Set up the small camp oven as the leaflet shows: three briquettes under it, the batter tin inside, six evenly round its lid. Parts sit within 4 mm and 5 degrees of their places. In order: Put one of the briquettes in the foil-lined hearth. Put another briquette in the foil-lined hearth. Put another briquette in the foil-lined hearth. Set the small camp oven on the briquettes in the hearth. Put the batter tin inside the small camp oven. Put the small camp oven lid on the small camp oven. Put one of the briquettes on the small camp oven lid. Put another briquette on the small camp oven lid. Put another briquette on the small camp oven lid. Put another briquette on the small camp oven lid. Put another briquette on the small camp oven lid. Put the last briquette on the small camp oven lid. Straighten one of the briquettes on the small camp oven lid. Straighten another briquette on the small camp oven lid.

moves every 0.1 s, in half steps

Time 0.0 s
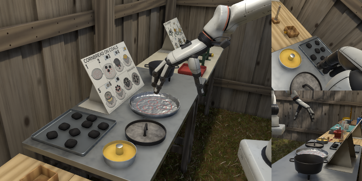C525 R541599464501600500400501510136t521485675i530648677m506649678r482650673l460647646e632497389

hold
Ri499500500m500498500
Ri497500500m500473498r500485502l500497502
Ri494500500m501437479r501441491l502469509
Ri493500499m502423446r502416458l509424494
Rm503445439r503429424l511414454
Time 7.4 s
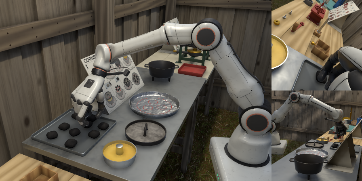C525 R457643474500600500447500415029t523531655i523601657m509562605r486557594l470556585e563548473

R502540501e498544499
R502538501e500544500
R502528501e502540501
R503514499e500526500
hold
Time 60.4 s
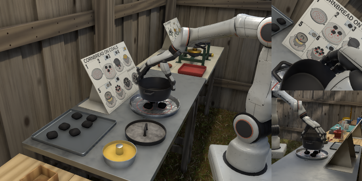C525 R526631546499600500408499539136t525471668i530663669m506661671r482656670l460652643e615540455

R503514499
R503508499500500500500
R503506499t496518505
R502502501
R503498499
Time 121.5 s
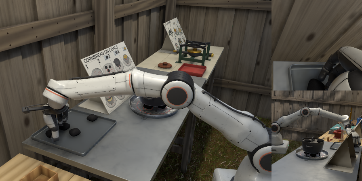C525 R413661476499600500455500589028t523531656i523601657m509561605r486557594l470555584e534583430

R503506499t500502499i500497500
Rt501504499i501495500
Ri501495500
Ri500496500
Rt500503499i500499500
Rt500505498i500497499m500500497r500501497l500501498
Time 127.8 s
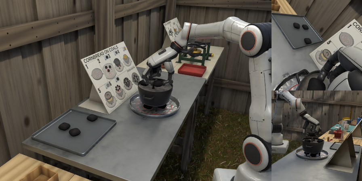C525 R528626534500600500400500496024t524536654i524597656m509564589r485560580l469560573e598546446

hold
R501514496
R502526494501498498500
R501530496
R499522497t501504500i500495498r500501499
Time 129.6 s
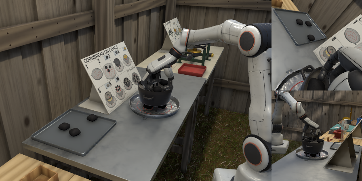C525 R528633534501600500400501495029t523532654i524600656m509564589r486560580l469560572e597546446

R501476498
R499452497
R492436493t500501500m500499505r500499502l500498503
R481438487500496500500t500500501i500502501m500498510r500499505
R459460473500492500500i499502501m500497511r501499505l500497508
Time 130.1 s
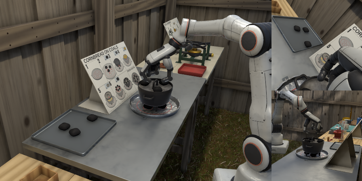C525 R525620532500600500400500493029t523532655i524601657m509562596r486559583l469558575e597545444

R437488461500488500500m500499510r500498509l500499505
R422514451498486499500m500500506l501500505
R413526446497484501500m500501504r499499506l501500502
R409532445499484502500r500500503l501500502
R407532444501484503500r500500503l500500502
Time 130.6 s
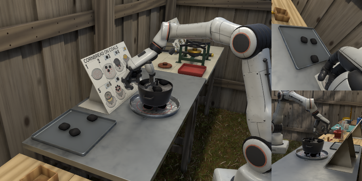C525 R503625519501600500402501479029t523531655i523602657m509562605r486557592l469557582e591547445

R409532445501484503500m500500501
R411530445501484503500l501499502
R412530443499484502500l501499501
R410532443499484504500l501499501
R409532445501484504500
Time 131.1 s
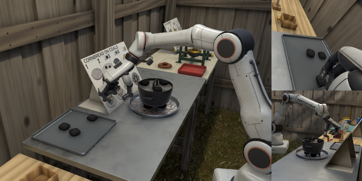C525 R478634504502600500407501464029t523531655i523602657m509562606r486557594l470556584e579552448

R411530445501484504500
R409530445499484502500
R409532445499484502500
R407532444501484504500
R411532445501484504500
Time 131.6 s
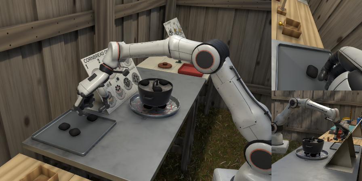C525 R453643490502600500413502450029t523531655i523602657m509562606r486557594l470556584e563561451

R416532449499484504500
R423532454499486504500
R439530463501490504500
R457528472501492504500
R479516486
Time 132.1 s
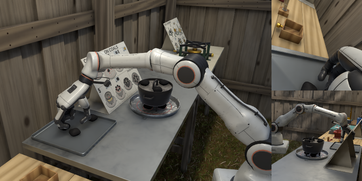C525 R436651480502600500419501441029t523531655i523602657m509562606r486557594l470556584e548575452

hold
hold
hold
R502500501
hold
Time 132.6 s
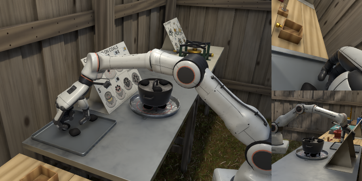C525 R435652479500600500419500441029t523531655i523602657m509562606r486557594l470556584e548575452

R502500501
hold
R502498501
R502498501
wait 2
R502516501
R500534500
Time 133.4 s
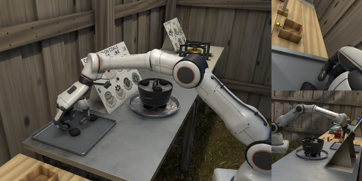C525 R435653480500600500419500441029t523531655i523602657m509562606r486557594l470556584e548575452

R501540498
R501528498
R503518499500500500500
R503514499
hold
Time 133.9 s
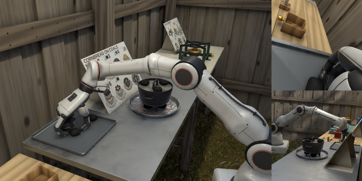C525 R435661480500600500419500441029t523531655i523602657m509562606r486557594l470556584e547577453

hold
Rt500502499i500497500
R502504501t501505499i501495500
hold
Rt501505500i501495500
Rt500502500i500499500m500500499r500500499
Rt500504499i500497499m500500496r500501496l500500497
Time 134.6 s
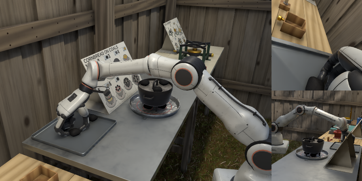C525 R435661480500600499419500441023t524535655i524598656m509562605r486557594l470556584e546577453

Rm500499495r500500496l501501496
Rt500505499i500496499m500500495r500500496
Rt500504499m500500495r500500496l501501496
Rm500500496r500500496
Rm500500496r500501496l500501497
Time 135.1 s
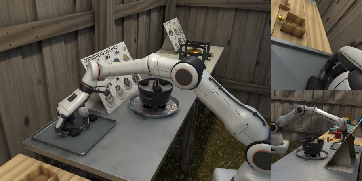C525 R435661480500600500419500441022t524536655i524598656m509562597r486557587l470557578e547577453

R503500499m500500496r500501496l500501497
R503490499m500500496r500501496l500501497
R503478499m500500496r499501496l500501497
R503464499m500501496r499501497l500501497
R503456499
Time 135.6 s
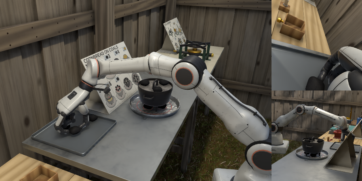C525 R435657480500600500419500441022t524536655i524598656m509562591r486558581l469559574e547576452

R502458501m500502498r500502498
R500464500
R503480499
R503492499
hold
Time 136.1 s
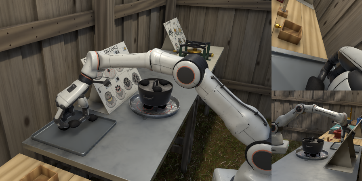C525 R435650480500600500419500441023t524536655i524598656m509564589r486560580l469559572e548575452

hold
R512486515500502500500
R524470534500504500500
R538454554500508500500
R548446564500510500500
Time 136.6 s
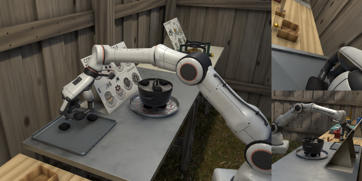C525 R441644489500600500417500445023t524536655i524598656m509564589r486560580l469559572e551573454

R554438570500510500500
R555436573500512500500
R559436574500512500500
R561438573499512497500
R565444574499512497500
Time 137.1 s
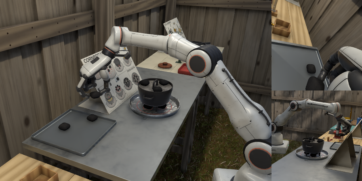C525 R456627508500600499411499454023t524536655i524598656m509564589r486560580l469559572e560568459

R567452575501512498500
R574468577501512498500
R578484579501514498500
R581496577501514498500
R583500576501514498500
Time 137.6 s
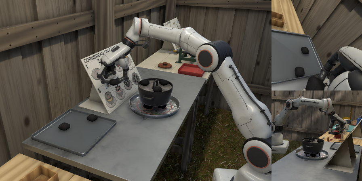C525 R477622530500600499406499466023t524536655i524598656m509564589r486560580l469559572e570565465

R586500575501514498500
R585498571501514498500
R589498567501514498500
R591500566501514498500
R592500564501514498500
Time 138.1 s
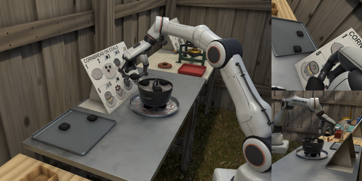C525 R501622549500600499402499479023t524536655i524598656m509564589r486560580l469559572e580564470

R591500562501512498500
R590500557501512498500
R584504551501512498500
R569508539501510498500
R549514528501508498500
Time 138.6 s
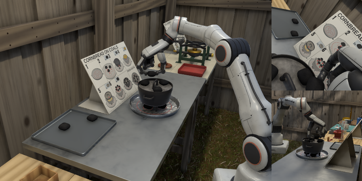C525 R523624563500600499401500489023t524536655i524598656m509564589r486560580l469559572e589564474

R525510513
hold
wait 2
R501498498
hold
R499496496
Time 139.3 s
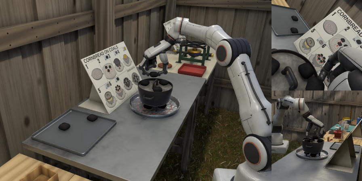C525 R525625564500600499400500490023t524536655i524598656m509564589r486560580l469559572e590565475

hold
hold
hold
R503514499
R505528498501502503500
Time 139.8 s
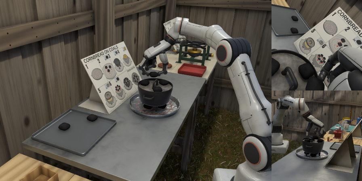C525 R525626564500600499400500490023t524536655i524598656m509564589r486560580l469559572e590564474

R503530497
R501520498500502500500
R501516498
R501512498t500503499i500497499r500501499
Rt500501500i500499500
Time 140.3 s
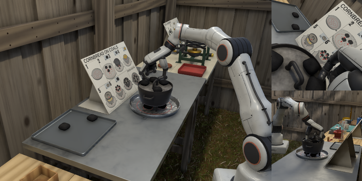C525 R525632564500600499400500492023t524536655i524598656m509564589r486560580l469559572e590564474

Rt500499500i500501500r500499500
Rt500499500i500501500r500499500
Rt500498500i500502500
hold
hold
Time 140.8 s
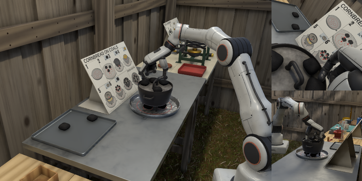C525 R525632564500600499400500492026t524535655i524600656m509564589r486560580l469559572e590564474

Rt500498500
hold
Rt499498500i500499500
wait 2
R501476498
R499452496
R491434488502502501500m500499506r500499505l500500503
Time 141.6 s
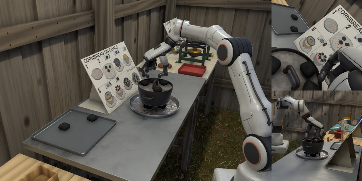C525 R525627564500600500400500492028t523533654i524600656m509564589r486560580l469559572e590563474

R480436478500504500500t500499501i499502501m500499508l500498504
R462456457500510500500m500500508r500496506l501497508
R447484439500514500500t500499501m500500508r500499508l501498507
R434502423500516500500i500501500m500499507
R429512418500518500500m500499506r499501505
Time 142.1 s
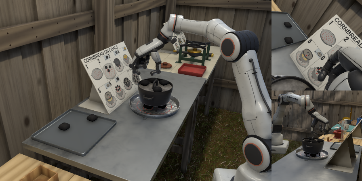C525 R511620549500600499400500504029t523531656i523602657m509562603r486557591l470556582e589555462

R429516413500520500500r499500503l500500502
R431516414501518503500m500500502
R428518415501518503500
R428518417502520501500r500500501l501499501
R423518418502520501500
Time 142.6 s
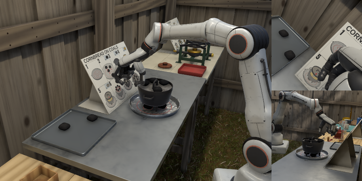C525 R491625527501600499403501522029t523531656i523602657m509562605r486557594l470556584e588548445

R420516421504518501500
R415518428504518501500
R411518434504518499500
R406520443504518499500
R403520451504518501500
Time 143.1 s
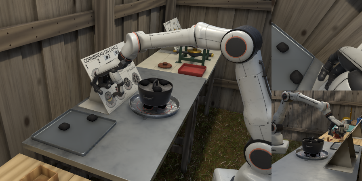C525 R467630510502600502408501539029t523531656i523602657m509562605r486557594l470555584e581548439

R406528460504518501500
R413540471504516501500
R434562483504512501500
R457576491504508501500
R476574496
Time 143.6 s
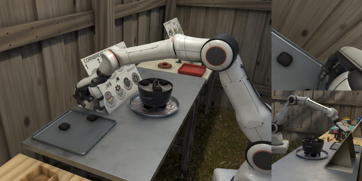C525 R448645505504600504413501550029t523531656i523602657m509562605r486557594l470555584e566555441

R492558499
R500532500
R502508501
R502498501502500501500
hold
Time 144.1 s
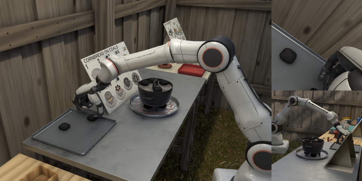C525 R448651505503600505413500549029t523531656i523602657m509562605r486557594l470555584e564557442

hold
hold
hold
R502498501
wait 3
R508508507502500501500
R512518515503502499500
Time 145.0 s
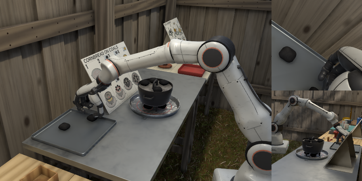C525 R449653506503600506413500550029t523531656i523602657m509562605r486557594l470555584e564557442

R514526515503502499500
R511528512
R508528507
R504524501
R501516498
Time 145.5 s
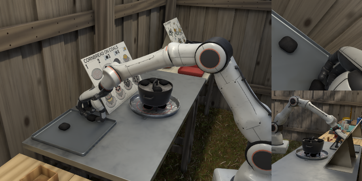C525 R450660508504600506414500550029t523531656i523602657m509562605r486557594l470555584e563558443

R500510500
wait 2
Rt500502499i500497500
Rt501505499i501495500
hold
Rt501504500i501496501
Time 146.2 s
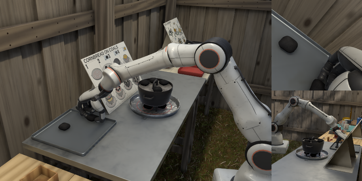C525 R450661509503600507414499550024t523534655i524598656m509562605r486557594l470555584e562558444

Rt500502499i500499500
Rt500504499i500497499m500500497r500501497l500501498
Rt500505498i500496498m500499495r500500496l501501496
Rr500500496
Rm500500495r500500496l501501496
Rm500500495r500500496l501501497
